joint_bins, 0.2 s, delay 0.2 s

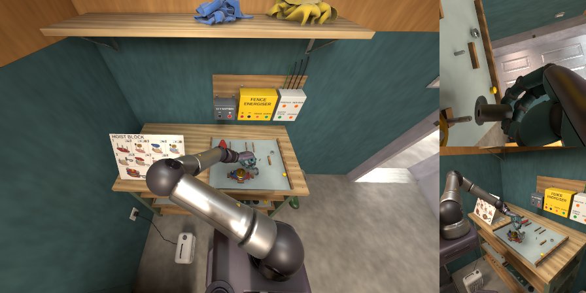R joints -66 72 -54 104 -10 43 79, 464 -12 146, -28 -54 -80, 64 -72 26, 4, tips 14 36 123, 26 63 126, 6 47 120, -10 43 56, -22 42 51. Torso joints 824. Base. Camera 19 158 864, 63 2 -78, 3 -100 0

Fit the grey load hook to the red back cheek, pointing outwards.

129 130 129 127 129 127 129 0 128 129 127 128 127 128 128 127 128 128 128 128 128 128 128 128 128 128 128
